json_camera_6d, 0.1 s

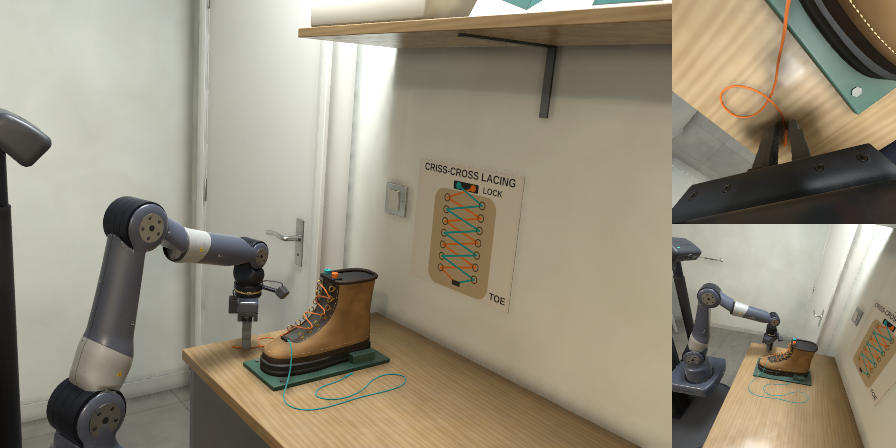R -219 286 1556, -7 97 21, 14 22 -97, 17. Base. Camera 642, 6 -98 -21
{"arm": {"position": [-0.219, 0.286, 1.556], "rotation": [0.988, 0.038, 0.149, 0.137, 0.222, -0.965], "gripper": 0.017}, "base": [0.000, 0.000, 0.000]}

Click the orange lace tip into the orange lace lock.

{"arm": {"position": [-0.224, 0.291, 1.556], "rotation": [0.998, 0.066, 0.022, 0.007, 0.216, -0.976], "gripper": 0.017}, "base": [0.000, 0.000, 0.001]}
